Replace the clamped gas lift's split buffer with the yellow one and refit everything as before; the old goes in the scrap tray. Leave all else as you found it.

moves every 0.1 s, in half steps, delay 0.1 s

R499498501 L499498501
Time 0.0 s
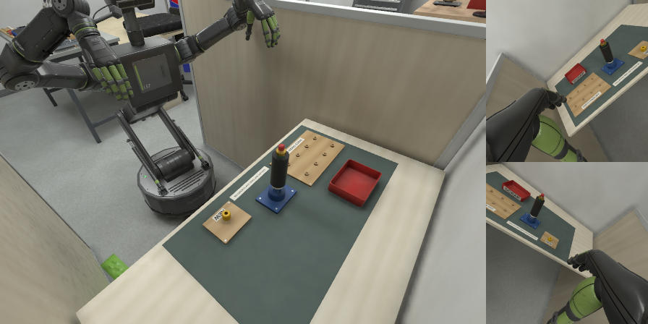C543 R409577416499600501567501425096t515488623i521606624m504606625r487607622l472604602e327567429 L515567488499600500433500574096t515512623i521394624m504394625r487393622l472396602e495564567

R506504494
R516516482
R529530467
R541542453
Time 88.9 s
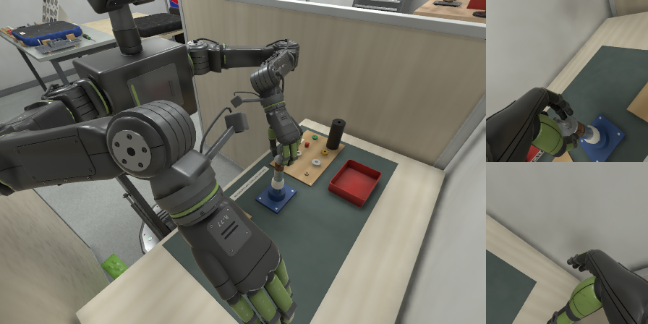C543 R500584282499600500576501435096t515488623i521606624m504606625r487607622l472604602e409554313 L526615379501600498448502586030t515476624i524431625m507432626r490460566l478461559e538576473

Li500504500
Lt500496499i499500500m499503499l501500500
Lt500490498i499502499m499506499r500499498l501500498
Lr500500497
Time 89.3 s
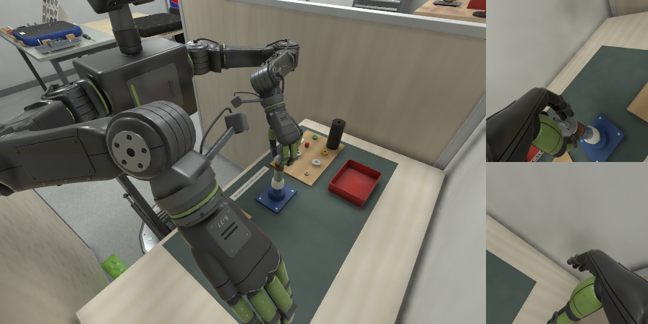C543 R500584282499600500576501435096t515488623i521606624m504606625r487607622l472604602e409554313 L526615379501600498448502586028t515476624i524433625m506433625r490460566l479461559e538576473

Lt500494499m500504499l501500497
L498498504t500493499i500503500m500505499r500500497
Lm500506498r500500497l501499498
L499498503t499492498i500503499l500500498
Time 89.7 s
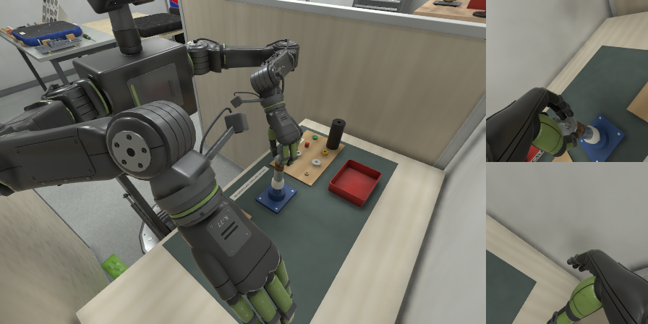C543 R500584282499600500576501435096t515488623i521606624m504606625r487607622l472604602e409554313 L526615379501600498448502586027t516475624i523434625m506433626r490460563l479461556e538576474

Lr500500497l500500498
Ll500500498
L499492503
L499480503r500499497l500499498
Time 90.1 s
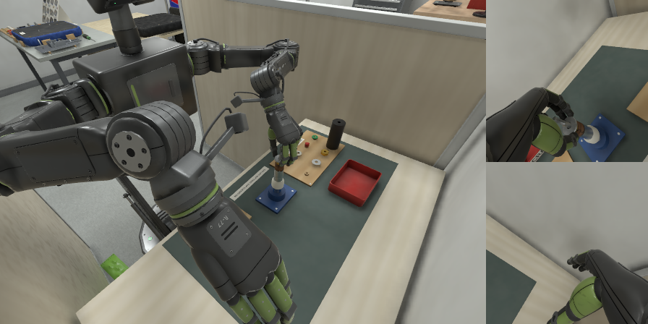C543 R500584282499600500576501435096t515488623i521606624m504606625r487607622l472604602e409554313 L526615379501600498448502586026t515475624i524434625m506433626r490460560l479460554e538576474

L498460501
L498444501
L499430503
L499420503r500499499l500499499e498460494
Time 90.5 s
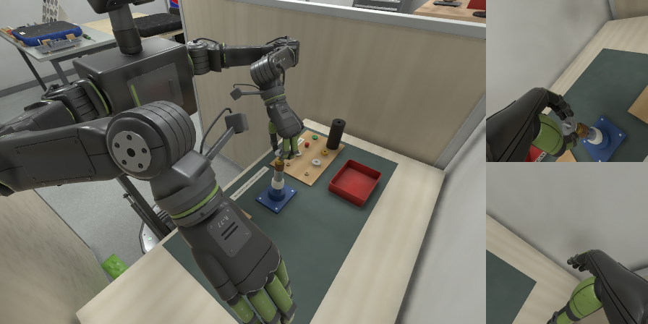C543 R500584282499600500576501435096t515488623i521606624m504606625r487607622l472604602e409554313 L526606380501600498448502586026t515475624i524434625m506433626r490459557l478460552e538571473

L511440510e497466502
L530484524
L545530537r499498499
L551558543
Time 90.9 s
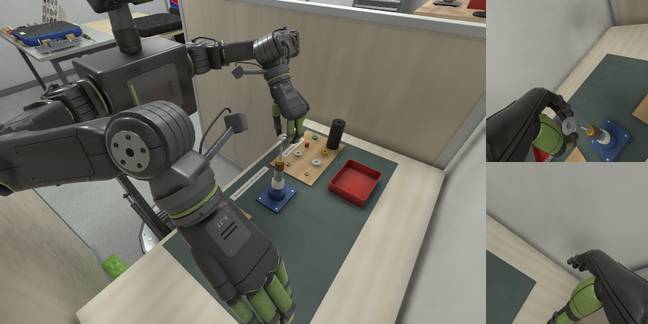C543 R500584282499600500576501435096t515488623i521606624m504606625r487607622l472604602e409553313 L529598382501600498448502586026t515475624i524434624m506433626r490459556l478459551e537568475

L554570544
L553574542
L553574542
L551572543
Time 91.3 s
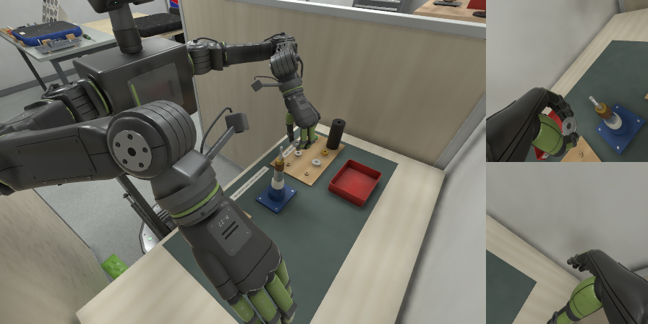C543 R500584283499600500576501435096t515488623i521606624m504606625r487607622l472604602e409554313 L540612391501600498449502586026t515475624i524434624m506433626r490457556l478458551e536575488

L550574541
L548576538
L540578533m500507497
L530580524t499491499m500508497e493518514
